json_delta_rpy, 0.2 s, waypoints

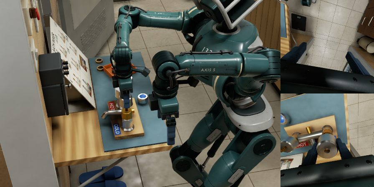R 426 15 165, 0 0 -100, 1 100 0, 50. L 371 467 395, 0 0 -100, 0 100 0, 110. Base. Camera 601 1456 1263, -13 -80 -59, -98 19 -4

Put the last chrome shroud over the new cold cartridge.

{"right": {"position": {"x": 0.0, "y": 0.0, "z": -34.0}, "rotation": {"roll": 0.2, "pitch": -0.5, "yaw": -0.4}, "grip": 0.37}, "left": {"position": {"x": 0.0, "y": -0.2, "z": -0.5}}, "base": {"forward": 0.3, "left": 0.2, "turn_left": 0.0}}
